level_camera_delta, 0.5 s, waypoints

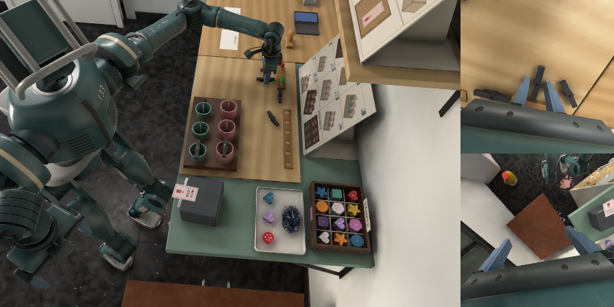R -299 715 208, 0 100 0, 48 0 88, 110. L 181 1003 997, 0 100 0, -1 0 100, 30. Base. Camera 1031, 3 84 54, 100 -4 0

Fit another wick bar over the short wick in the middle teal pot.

R500500500 L500500500500500500480 B500500500
